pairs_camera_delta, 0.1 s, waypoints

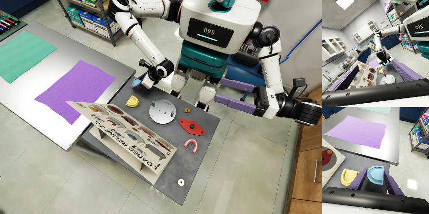R -133 -134 832, -59 11 80, 40 -82 41, 61. L 217 -64 527, -90 -33 29, 43 -53 73, 128. Base. Camera 736, 0 -45 -89

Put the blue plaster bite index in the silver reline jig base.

R: position x=+4 y=-12 z=-40 rotation rx=+0.0 ry=-3.3 rz=-6.7 grip=-10 | L: position x=-1 y=+0 z=+0 | base forward=+0 left=+0 turn_left=+0.0
